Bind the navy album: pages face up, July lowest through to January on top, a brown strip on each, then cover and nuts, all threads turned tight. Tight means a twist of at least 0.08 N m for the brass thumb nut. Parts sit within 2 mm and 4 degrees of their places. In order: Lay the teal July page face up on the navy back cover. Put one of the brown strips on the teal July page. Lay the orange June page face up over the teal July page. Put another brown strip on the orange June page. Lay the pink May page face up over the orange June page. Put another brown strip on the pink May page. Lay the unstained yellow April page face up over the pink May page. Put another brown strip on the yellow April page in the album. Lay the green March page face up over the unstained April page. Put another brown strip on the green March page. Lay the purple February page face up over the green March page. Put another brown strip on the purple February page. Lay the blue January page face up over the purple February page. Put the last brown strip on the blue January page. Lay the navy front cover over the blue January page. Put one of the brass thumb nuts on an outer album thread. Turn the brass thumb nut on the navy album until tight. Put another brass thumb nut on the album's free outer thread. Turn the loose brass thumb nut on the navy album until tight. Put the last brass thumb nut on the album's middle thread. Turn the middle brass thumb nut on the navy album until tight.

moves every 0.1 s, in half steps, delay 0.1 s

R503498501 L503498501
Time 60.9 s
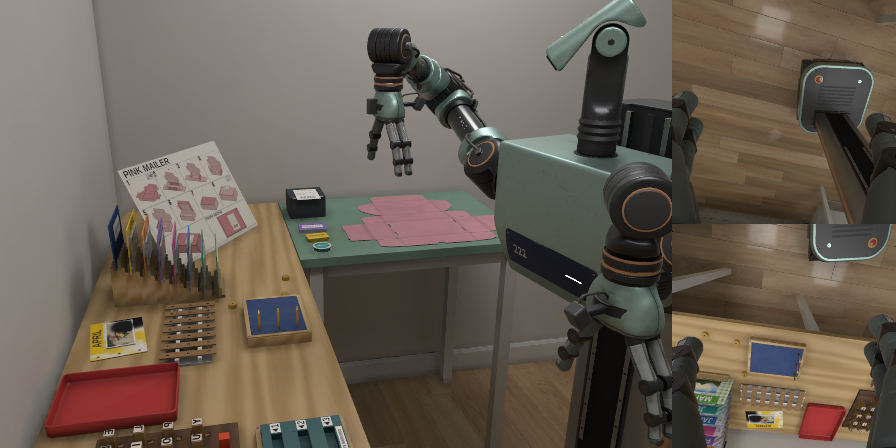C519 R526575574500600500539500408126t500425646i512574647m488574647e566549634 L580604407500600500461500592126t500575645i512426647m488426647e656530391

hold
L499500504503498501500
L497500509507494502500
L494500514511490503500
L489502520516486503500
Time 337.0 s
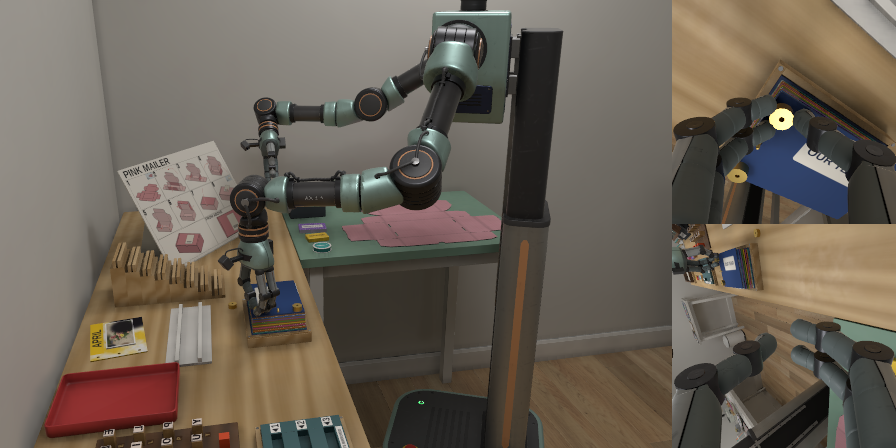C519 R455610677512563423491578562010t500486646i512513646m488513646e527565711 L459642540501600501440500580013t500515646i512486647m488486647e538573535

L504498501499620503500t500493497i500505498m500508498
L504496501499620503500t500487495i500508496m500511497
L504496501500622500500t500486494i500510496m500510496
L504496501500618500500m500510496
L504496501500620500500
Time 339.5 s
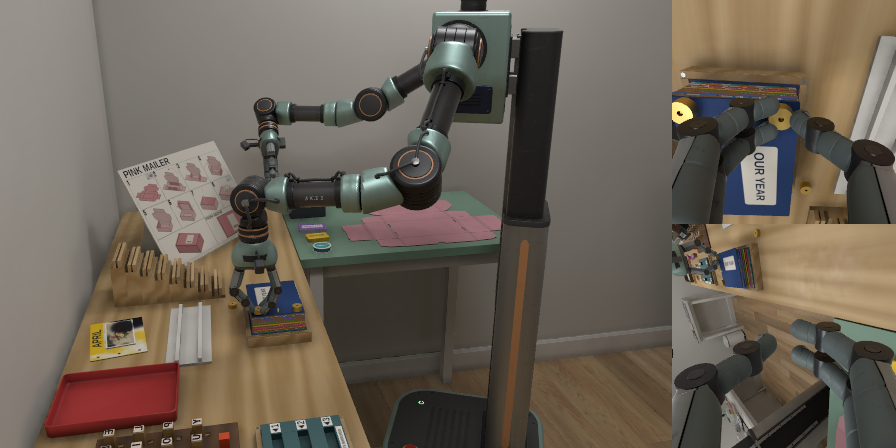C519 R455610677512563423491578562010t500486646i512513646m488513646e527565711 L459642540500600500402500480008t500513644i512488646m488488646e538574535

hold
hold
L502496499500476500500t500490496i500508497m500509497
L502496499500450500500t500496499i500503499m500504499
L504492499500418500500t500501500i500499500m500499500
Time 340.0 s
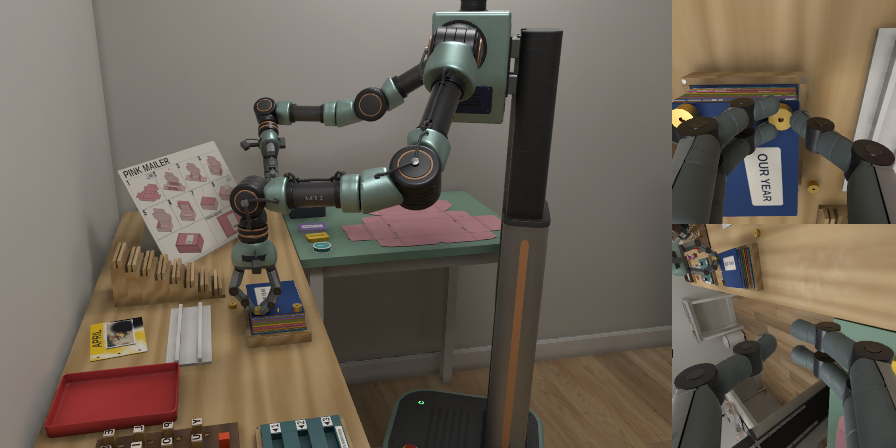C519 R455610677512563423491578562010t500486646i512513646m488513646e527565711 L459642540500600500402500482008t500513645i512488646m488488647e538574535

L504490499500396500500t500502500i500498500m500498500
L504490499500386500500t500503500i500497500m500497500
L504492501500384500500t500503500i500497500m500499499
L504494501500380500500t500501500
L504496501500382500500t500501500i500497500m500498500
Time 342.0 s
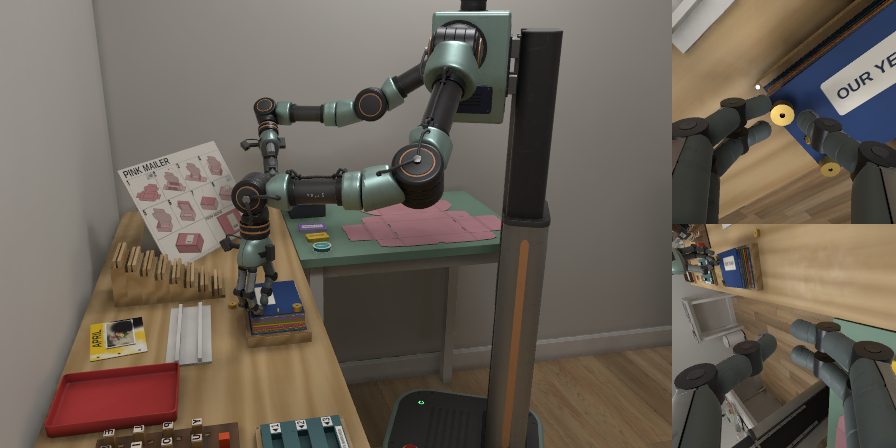C519 R455610677512563423491578562010t500486646i512513646m488513646e527565711 L460641540500600500539500592020t500519645i512482646m488482646e539572534

L501498502500378500500
L501496502500376500500
L500496500500376500500
L502500499500378500500
L502506499502378499500
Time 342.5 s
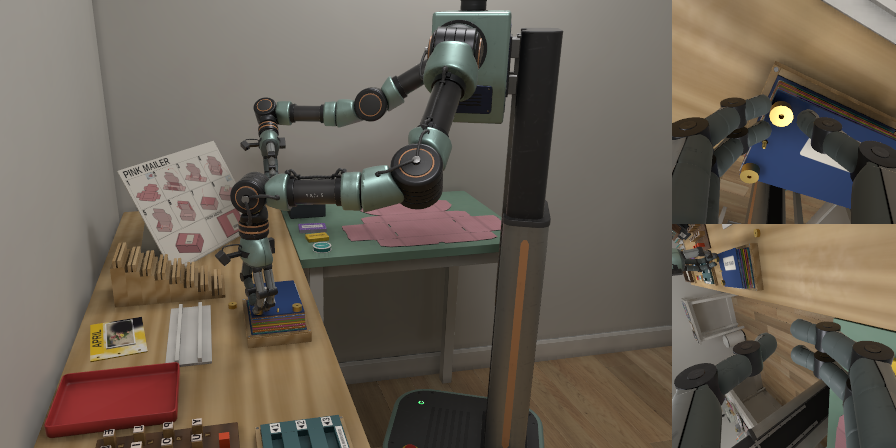C519 R455610677512563423491578562010t500486646i512513646m488513646e527565711 L459641540500600500437500577020t500519645i512482646m488482646e539573534

L503508501502402499500
L503502501500452500500
hold
hold
L503498501500500500500
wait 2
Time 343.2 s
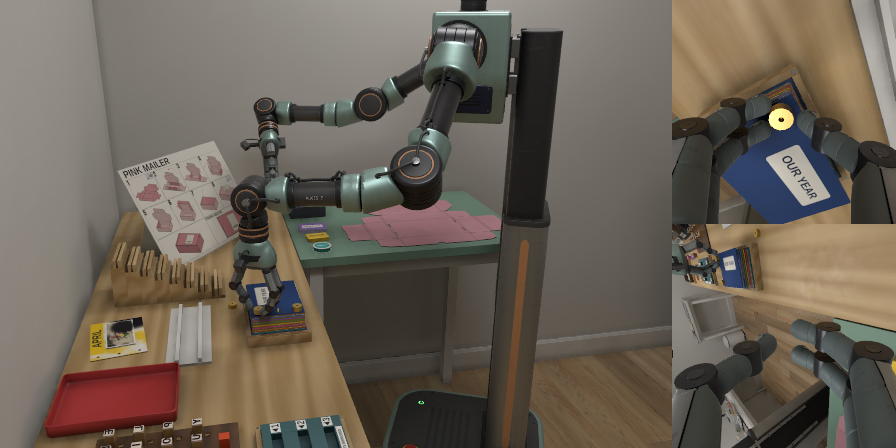C519 R455610677512563423491578562010t500486646i512513646m488513646e527565711 L459642540500600501406500533020t500519645i512482646m488482646e538573535

L503496501500520500500t500496500i500504500m500505500
L503496501500544500500
L503496501500576500500i500504500
L503496503498602501500t500496500i500504500m500502500
L505498503498614501500t500501500i500504500m500499500
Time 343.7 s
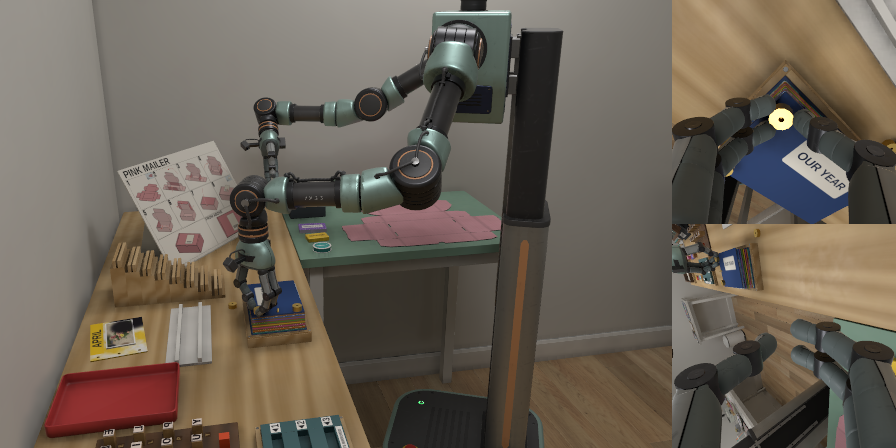C519 R455610677512563423491578562010t500486646i512513646m488513646e527565711 L459642540500600501425500566013t500516645i512486646m488486647e538574535

L504498501501620502500i500500501m500501500
L504498501501620502500t500496498i500503498m500505498
L504498501500620500500t500489496i500506497m500509497
L504498501500618500500t500485494i500510495m500511495
L504496501500618500500i500509497m500509497
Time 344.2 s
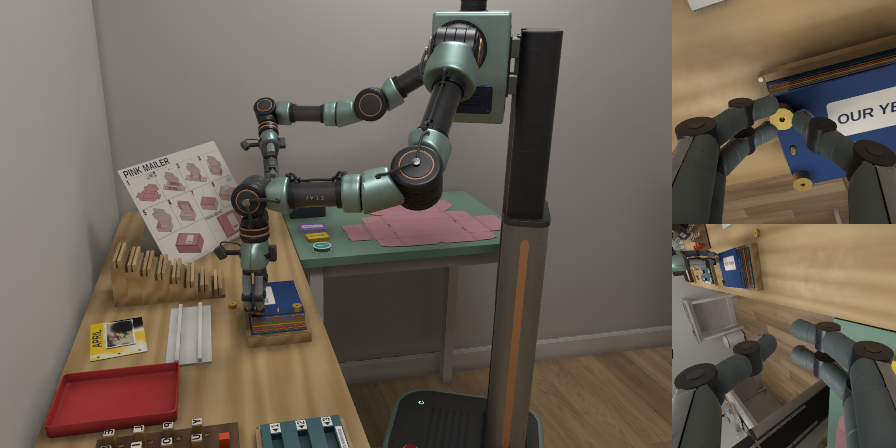C519 R455610677512563423491578562010t500486646i512513646m488513646e527565711 L460642540501600500521500598009t500514645i512488646m488488646e539574535

L504496499501620502500
L504496499501620502500m500509497
L504496499501620502500
L504496499500622500500m500509496
L504496499500618500500
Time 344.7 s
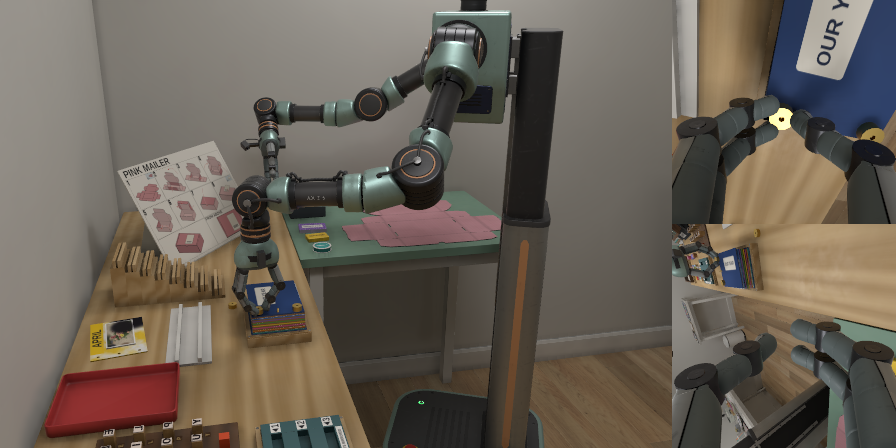C519 R455610677512563423491578562010t500486646i512513646m488513646e527565711 L460642540500600501596500528008t500514644i512488646m488488646e539573534

L501496497500620500500t500490496i500507497m500508497
L501496497501620502500t500488495i500508496m500509496
L501496497499622503500i500508497
L501498497499622503500
L500498500500618500500
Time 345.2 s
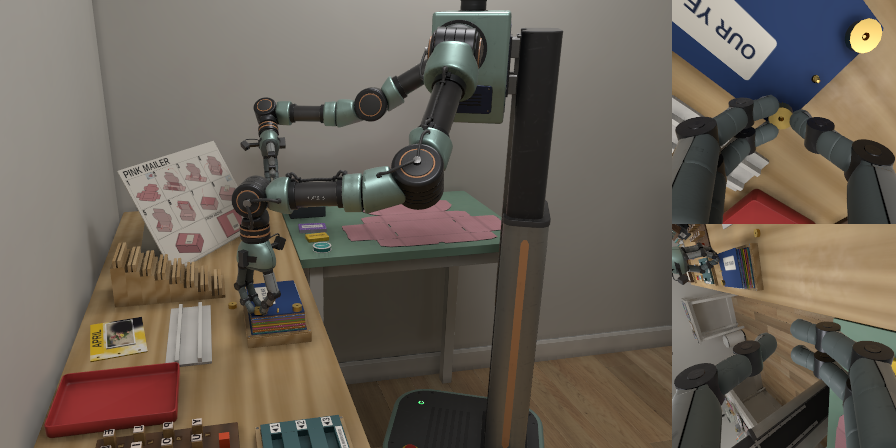C519 R455610677512563423491578562010t500486646i512513646m488513646e527565711 L460642539500600500570500429008t500513644i512488646m488488646e539573534

L500496500500618500500
L500496500500620500500
L500496500501620502500
L501498502501622502500
L501498502501622502500
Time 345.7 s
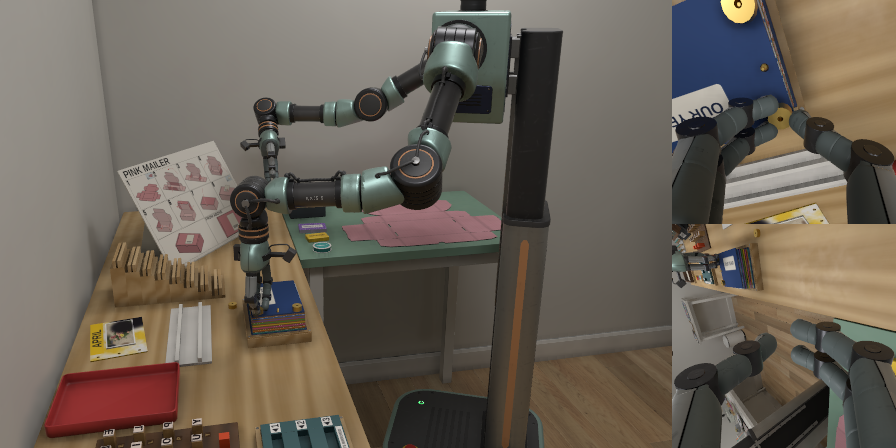C519 R455610677512563423491578562010t500486646i512513646m488513646e527565711 L459642539500600501472501404008t500513644i512487646m488488646e538573535

L501496502500618500500
L501496502498618501500
L501496504499610503500
L503496503501596502500
L503496501500562500500t500491496
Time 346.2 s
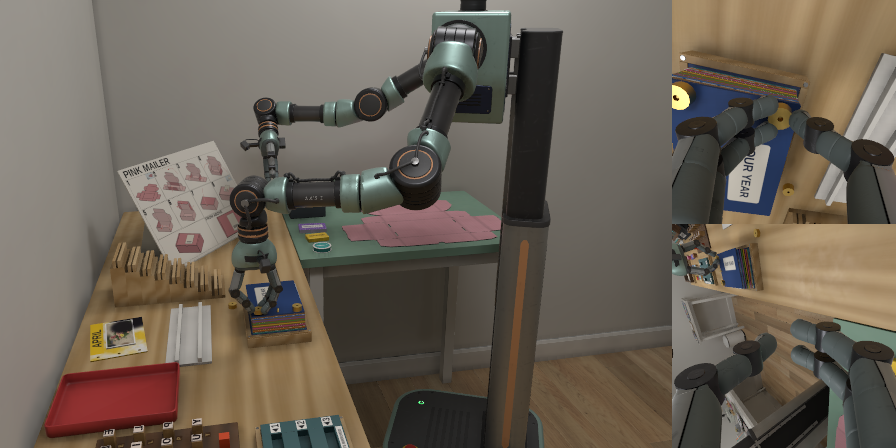C519 R455610677512563423491578562010t500486646i512513646m488513646e527565711 L459642540500600500407500464008t500513644i512487646m488488646e538573535

L503498501500528500500t500493497i500506498m500508497
hold
hold
L502496499500476500500t500494498i500505498m500506498
L504496499500448500500t500497499i500502499m500503499
